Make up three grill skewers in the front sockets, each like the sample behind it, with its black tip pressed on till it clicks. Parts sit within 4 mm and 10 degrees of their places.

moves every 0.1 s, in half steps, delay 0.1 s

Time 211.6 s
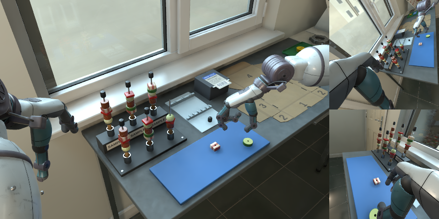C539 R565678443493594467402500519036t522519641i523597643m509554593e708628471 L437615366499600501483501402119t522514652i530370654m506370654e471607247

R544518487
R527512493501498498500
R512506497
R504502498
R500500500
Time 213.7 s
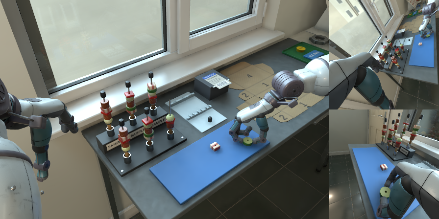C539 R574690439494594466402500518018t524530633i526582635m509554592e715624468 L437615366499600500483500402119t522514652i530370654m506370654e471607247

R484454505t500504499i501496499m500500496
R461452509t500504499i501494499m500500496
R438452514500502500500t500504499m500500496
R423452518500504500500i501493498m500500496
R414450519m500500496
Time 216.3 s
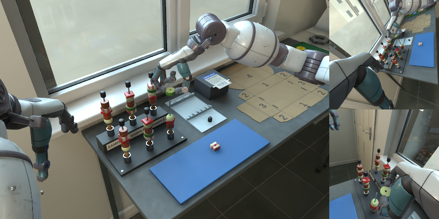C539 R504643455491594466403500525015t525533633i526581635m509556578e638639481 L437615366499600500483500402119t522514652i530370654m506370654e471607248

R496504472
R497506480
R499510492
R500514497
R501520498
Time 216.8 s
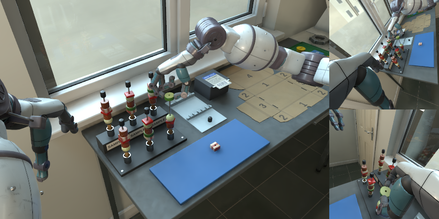C539 R503644449491594467403500525015t525533633i526581635m509556578e637640480 L437615366499600501483500402119t522514652i530370654m506370654e471607248

R500536500
R502552501e516516495
R502562501
R500562500
R498552499
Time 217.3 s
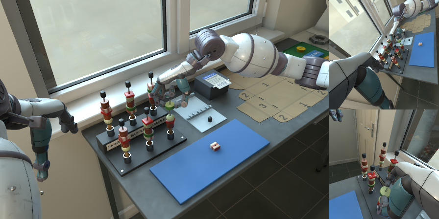C539 R503655450491594466403500525015t525533633i526581635m509556578e640644478 L437615366499600501483500402119t522514652i530370654m506370654e471607248

R500532500
R501514498
hold
hold
hold
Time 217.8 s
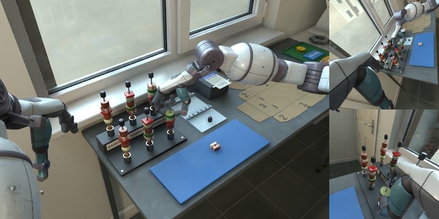C539 R503663449491594466403500525015t525533633i526581635m509556578e642648477 L437615366499600501483500402119t522514652i530370654m506370654e471607248

Rt500502499i501495498
R499498502t500501500i500498500
Rt500499500i500501500
hold
Rt500499499i500500499
R500494500t500499500i500500499
R501476498t500497500i500502500
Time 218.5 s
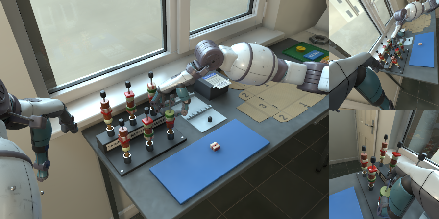C539 R503663450491594466403500525018t524531633i526584636m509556578e641648477 L437615366499600500483500402119t522514652i530370654m506370654e471607248

R501454498t500492500i499508499m500499504
R502430497t499489503i498511501m500498508
R506416495t499493504i498508503m500498509
R513428489t500498503m500500509
R520454480498494499500t500501501e502476511
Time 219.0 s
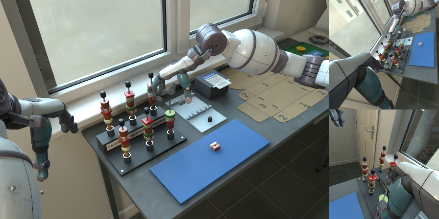C539 R504647449491594467403500526033t524521636i524595637m509554587e639642479 L437615366499600501483500402119t522514652i530370654m506370654e471607248

R529486469500484500500m500501504
R540514462500474500500
R551538450498466499500
R559552446498464499500
R562560449500462500500
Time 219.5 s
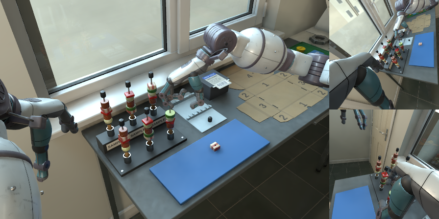C539 R515648438498594466400500505032t524522637i524595638m509555592e643641480 L437615366499600501483500402119t522514652i530370654m506370654e471607247

R562562459500462500500
R560566472498462499500
R559570486498462499500
R558574502498462499500
R557576514498464499500
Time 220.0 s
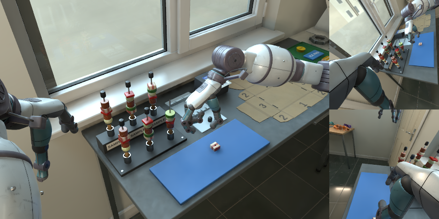C539 R532666430510594468405499470032t524522637i524595638m509555592e656648477 L437615366499600501483500402119t522514652i530370654m506370654e471607247

R551570522500468497500
R542560523500472497500
R530542519500480500500
R519526511500488500500
R509512504
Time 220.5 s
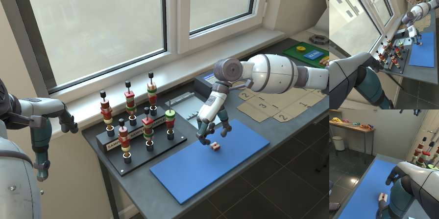C539 R544681435517594471415499447032t524522637i524595638m509555592e664651475 L437615366499600501483500402119t522514652i530370654m506370654e471607247

R502504501
hold
hold
hold
R497512498500498500500t500503497i501496497e496498502
R493526493t500505497i501495497
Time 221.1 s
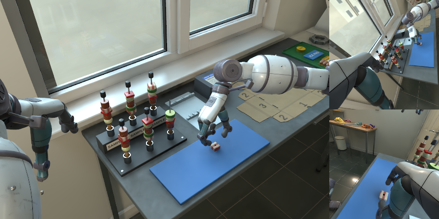C539 R544683435518594471416500446032t524522637i524595638m509555592e664651475 L437615366499600501483500402119t522514652i530370654m506370654e471607248

R493534493t500504497i501495498
R494536495i500497500
R497528498i501495500
R498518499t501501500i501495500
R500510500t501505500i501495500
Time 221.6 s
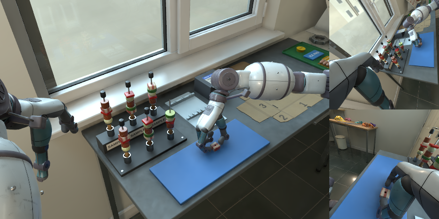C539 R543691434519594471416500445023t524527633i525586635m509555592e663654473 L437615366499600500483500402119t522514652i530370654m506370654e471607248

Rt500505500i500495500
Ri501495500
Rt500503500i501495500
Rt500503500i501495500
R500498500t500499500i500499500
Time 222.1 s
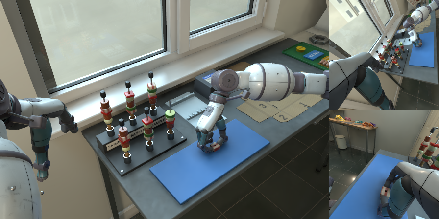C539 R543692434519594471416500445014t524533633i527579636m509555592e664654473 L437615366499600501483500402119t522514652i530370654m506370654e471607248

R500496500t500500499i500498499
R500490500t500503499i500497498m500499496
R500472500501504498500t500505498i500495497
R499450502501510498500m500500496
R491426509500520500500t500505498i501494498m500500496
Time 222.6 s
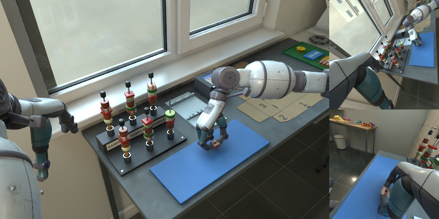C539 R543687434519594471415501447011t524534633i526578635m509554589e663653474 L437615366499600500483500402119t522514652i530370654m506370654e471607248

R482410514500530500500t500504499m500500496
R468410524500534500500m500500496
R454416533499534502500m500500496
R446420537500534500500e470468518
R445420539500534500500m500500496e464466519
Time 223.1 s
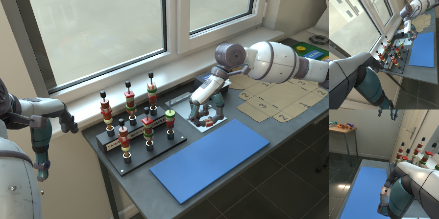C539 R534664440510594467404500473010t524535633i526578635m509554583e662646478 L437615366499600500483500402119t522514652i530370654m506370654e471607248

R446418537500536500500
R446424537500536500500
R437436536502536501500m500502499
R431456534502536501500
R430476528502532501500
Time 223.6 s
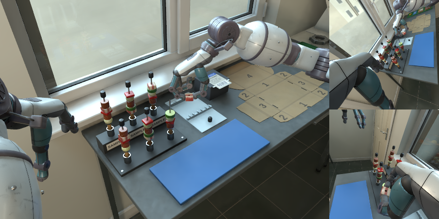C539 R518644450499594465400501507011t524535633i526578635m509556579e650638482 L438615366499600500483500402119t522514652i530370654m506370654e471607248

R435494522502526501500
R451504514502518501500
R469506509502512501500
hold
R497504500
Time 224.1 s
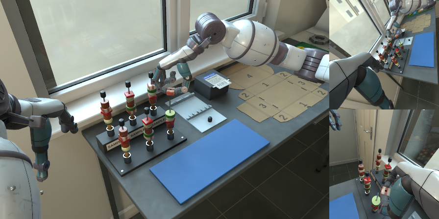C539 R504643455492594466403501525011t524535633i526578635m509556579e638637481 L437615366499600500483500402119t522514652i530370654m506370654e471607248

R500502500
hold
hold
R500500490
R497500480
R495502476
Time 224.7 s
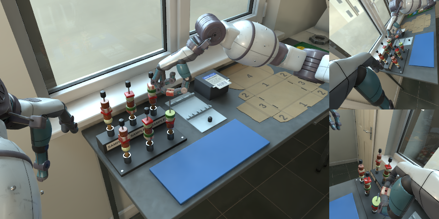C539 R504643454492594467403501525011t524535633i526578635m509556579e638638481 L437615366499600500483500402119t522514652i530370654m506370654e471607248

R496504478
R499506484
R500510493
R500514497e504500501
R500518500
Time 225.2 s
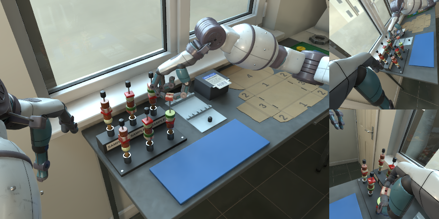C539 R503645450492594467403501525011t524535633i526578635m509556579e637639481 L437615366499600501483500402119t522514652i530370654m506370654e471607248

R499530502
R500544500
R500550500
R500550500
R500540500
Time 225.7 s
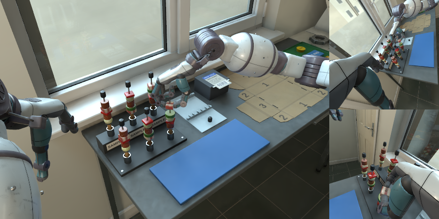C539 R503655450492594467403501525011t524535633i526578635m509556579e639642479 L437615366499600501483500402119t522514652i530370654m506370654e471607248

R500526500
R500510500
hold
hold
Rt500502499i501495498
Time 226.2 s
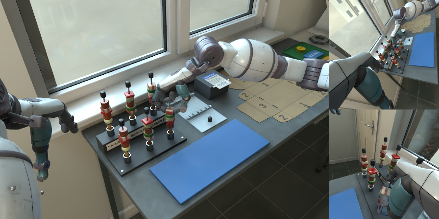C539 R503660450492594467403501525011t524535633i526578635m509556579e641645478 L437615366499600501483500402119t522514652i530370654m506370654e471607248

R500498500t500501500i500498500
Rt500499500i500501500
hold
Rt500499499i500501499
R500496500t500499500
R502482501t500497500i500503500
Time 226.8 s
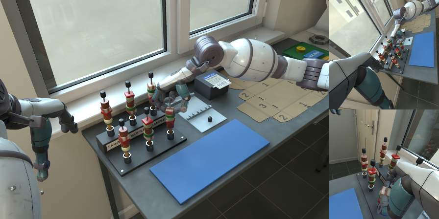C539 R503660450492594467403501525014t524534633i526580636m509556579e641645478 L437615366499600501483500402119t522514652i530370654m506370654e471607248

R506468505t500492502i499508500m500499504
R523470516t500489502i499511500m500498509
R542484528t500494500i499508500m500498509
R561508542500492500500t500500499m500500507
R574526548499482502500m500500505e581490507
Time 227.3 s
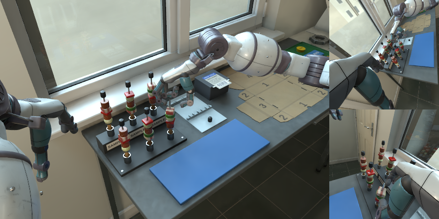C539 R508654453492594467403500525028t524524635i525590635m509554587e645642480 L437615366499600501483500402119t522514652i530370654m506370654e471607248

R576542548497476500500m500500504
R574552544498476499500
R570560540498478499500
R567562536500478500500
R569566535500476500500
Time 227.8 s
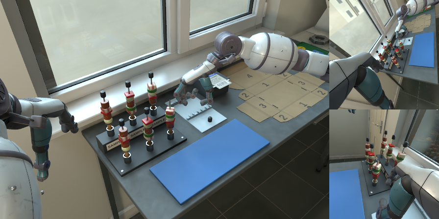C539 R528665465498594466400500506026t524526634i525591635m509554592e666642480 L437615366499600501483501402119t522514652i530370654m506370654e471607248

R567564534498478499500i500499500
R559556531498480499500
R548546525500484500500
R534532517501488498500
R520520510500492497500
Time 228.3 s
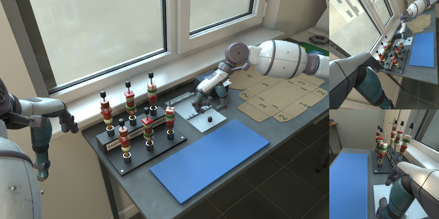C539 R545681473504594466401499487026t524526634i525590635m509554593e678643477 L437615366499600501483500402119t522514652i530370654m506370654e471607248

R509510504
hold
hold
hold
hold
R490510497502500501500t500504500i500496500
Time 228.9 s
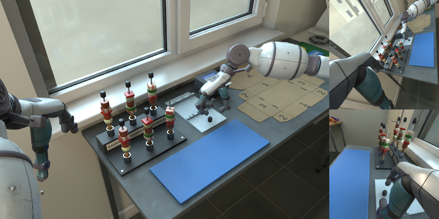C539 R548684475506594466401500483026t524526634i525590635m509554593e679643476 L437615366499600501483500402119t522514652i530370654m506370654e471607248

R481522496t500505500i501495500
R481532496i501495500e482512497
R485536497t500503500i501495500e487510498
R491530499i500495500
R497520498t500502500i500495500
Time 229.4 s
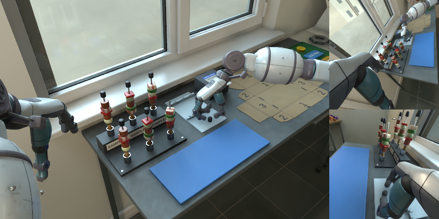C539 R544691474506594466401500483017t524531634i526583635m509554593e676645476 L437615366499600500483500402119t522514652i530370654m506370654e471607248

R500508500t500503500i501495500
Rt500503500i501495500
Rt500504500i501495500
Ri500495500
Rt499504499i500495500
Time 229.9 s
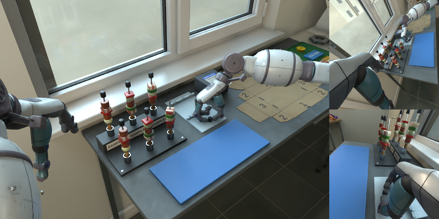C539 R544693474506594467401500483008t525536634i527575635m509554593e676647475 L437615366499600501483500402119t522514652i530370654m506370654e471607248

Ri500495500
R500496500t500503498i501496498
R500490500t502513494i503487492m500500497
R500474500t503522488i504480486m500499496
R497456498500504500500t504525487i505478485m500500496
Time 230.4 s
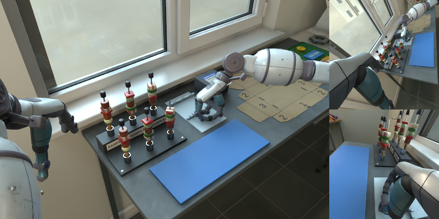C539 R544691474506594467401500483003t524539632i528571635m509554591e676646475 L437615366499600500483500402119t522514652i530370654m506370654e471607248

R483444493500510500500t504526487i504476484m500500496
R469438485500514500500m500500496
R452434475500516500500i505475484m500500496
R441432469500518500500i505475483m500500496
R435432468500518500500
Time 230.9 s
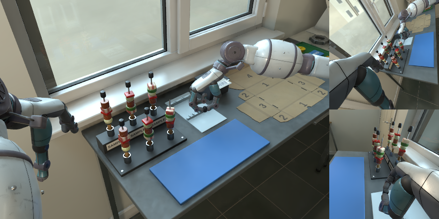C539 R536675470502594466400500494002t523540633i528571636m509554584e672643478 L438615366499600500483500402119t522514652i530370654m506370654e471607248

R435430467500518500500m500500496e446486513
R435430468500520500500
R436430469502520501500
R436434466502520501500m500502498
R436436466500518500500
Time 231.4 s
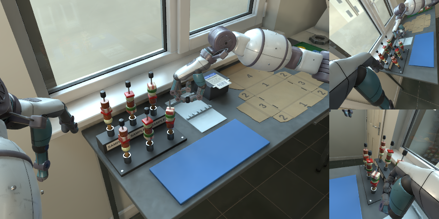C539 R518656461496594466401500513002t523540633i528571636m509554580e656640481 L437615366499600500483500402119t522514652i530370654m506370654e471607248

R442444471500516500500
R450454476502514501500
R466468483500510503500
R478480489499506502500
R491492496
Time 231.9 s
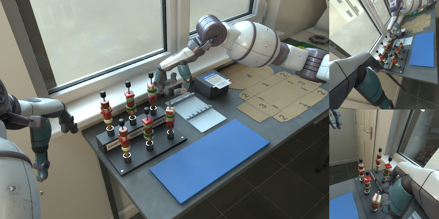C539 R504644454491594467403500525003t523540633i528571636m509556578e640637482 L437615366499600500483500402119t522514652i530370654m506370654e471607248

hold
R500500500502500501500
R500500500
Rt506525487
hold
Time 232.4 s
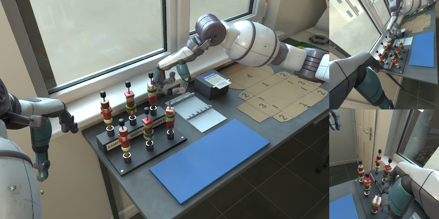C539 R503643454491594467403499526003t523540633i528571636m509556578e638637482 L437615366499600501483500402119t522514652i530370654m506370654e471607248

hold
R501500498
R500502493
R498502489
R497502488
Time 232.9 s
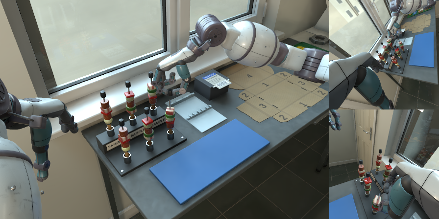C539 R503643453491594467403499526003t524540633i528571636m509556578e638637481 L437615366499600500483500402119t522514652i530370654m506370654e471607248

R498502489
R498504489
R497506490
R499508492
R499510494
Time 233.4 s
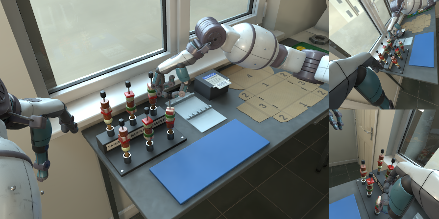C539 R503644450491594467403499526003t524540633i528571636m509556578e637638481 L437615366499600500483500402119t522514652i530370654m506370654e471607248

R498510499
R499510502
R502512501
R502512501
R500510500
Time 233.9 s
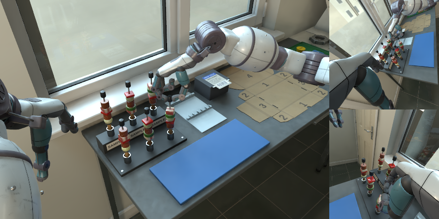C539 R503647450491594467403499526003t524540633i528571636m509556578e638640480 L437615366499600501483500402119t522514652i530370654m506370654e471607248

Re503496502
R500500500
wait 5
R500504500
R500506500
R500510500
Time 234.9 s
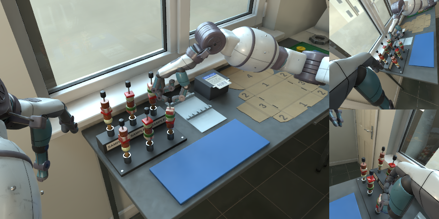C539 R503648450491594467403499526003t524540633i528571636m509556578e638639481 L437615366499600501483500402119t522514652i530370654m506370654e471607248

R500516500
R500522500
R500526500
R500530500t503526486
R500532500
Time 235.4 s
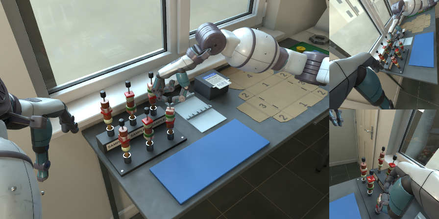C539 R503648450490594468403498526004t525539633i528571635m509556578e639640480 L438614366499600501483500402119t522514652i530370654m506370654e471607247

hold
hold
hold
R500518500t502523489i504479487
R500506500t502519492i503482490m500500499
R498498499t501515494i502485493
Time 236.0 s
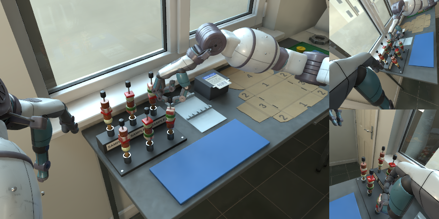C539 R503649450490594468403499526004t525539632i528571635m509556578e639640480 L438615366499600501483500402119t522514652i530370654m506370654e471607247

R498492499t501512495i502488494
R501490498t501510496i502490495
Rt502509496i502491495m500500501
R500498500t501508497
Ri501492496
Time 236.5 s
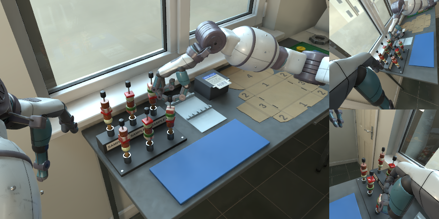C539 R503647450491594468403499526004t524539633i527571635m509556578e638639481 L437615366499600501483500402119t522514652i530370654m506370654e471607248

Rt501507497
Ri501493496
Rt501507498
Ri501493497
R500500500498502499500
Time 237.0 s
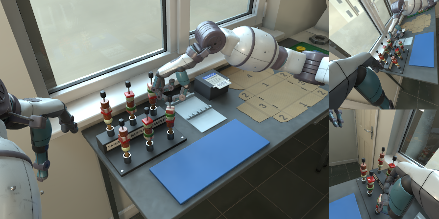C539 R503647450491594467403499526005t524538633i527571635m509556578e638639481 L437615366499600501483500402119t522514652i530370654m506370654e471607248

R500500500498512499500
R503500500500524500500
R504500498500530500500
R503500500501534498500
R501500498501534498500
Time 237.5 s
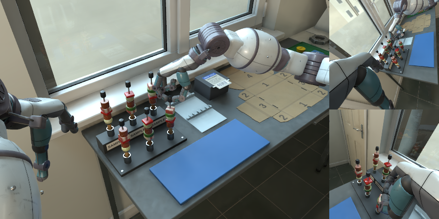C539 R503647450485594469410500543005t524538633i527571636m509556578e639640480 L437615366499600501483500402119t522514652i530370654m506370654e471607248

R501500498502534501500
R501500498502534501500
R501500498501534498500
R501500498501534498500
R501502498500534500500
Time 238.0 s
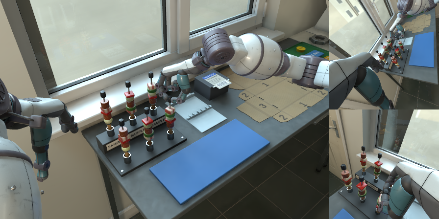C539 R503647450476594476428500570005t524538633i527571636m509556578e636643479 L437615366499600500483500402119t522514652i530370654m506370654e471607248

R501502498500532500500
R501502498501526498500
R501500498501516498500
hold
hold
